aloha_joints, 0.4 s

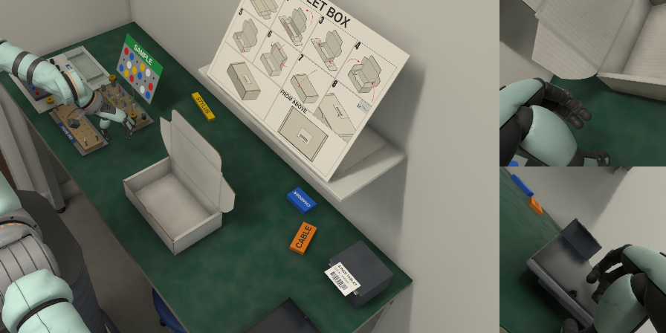R joints -1 83 -58 102 -60 -50 167, 341 -467 22, 51 0 -86, 86 0 51, 30, tips 13 10 91, 13 69 91, 5 37 63. L joints 43 70 -58 124 58 -60 62, 425 206 130, -1 0 -100, -89 45 0, 37, tips 12 -15 104, 18 -64 105, 4 -64 105. Torso joints 298. Base. Camera 11 -763 1216, 45 47 -76, 77 -63 6
[0.750, 1.229, -1.020, 2.160, 1.021, -1.050, 1.084, 0.45, 0.012, -0.015, 0.104, 0.018, -0.064, 0.105, 0.004, -0.064, 0.105, -0.022, 1.455, -1.014, 1.784, -1.055, -0.876, 2.906, 0.37, 0.013, 0.010, 0.091, 0.013, 0.069, 0.091, 0.005, 0.037, 0.063, 0.298, 0.000, 0.000, 0.000]

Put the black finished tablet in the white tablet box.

[0.750, 1.229, -1.019, 2.161, 1.020, -1.051, 1.085, 0.46, 0.013, -0.015, 0.104, 0.018, -0.064, 0.105, 0.004, -0.064, 0.105, 0.029, 1.427, -1.007, 1.746, -1.042, -0.815, 2.867, 0.35, 0.013, 0.012, 0.091, 0.013, 0.067, 0.091, 0.005, 0.037, 0.063, 0.298, 0.000, 0.000, 0.000]
